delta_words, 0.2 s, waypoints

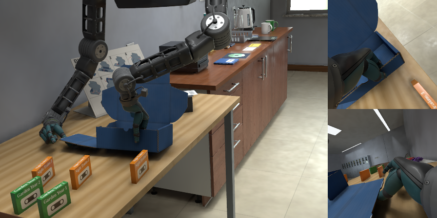R -431 602 1517, 60 44 -67, -44 -52 -73, 51, tips 15 2 124, 15 92 126, 6 44 75, -10 40 67. L -131 569 1415, -15 93 -33, -41 -36 -83, 0, tips 15 -38 124, 22 -50 126, 5 -49 125, -12 -46 122. Base. Camera 644, -2 31 95, 100 7 0

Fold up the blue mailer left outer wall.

R right 10 up 21 near 3 tipnear 2 tipright 2t501500500i500500500m500500500r500500500 L left 3 down 23 near 7 tipaway 7 tipright 3t500459476i496526487m499507497r502507496 B500500500
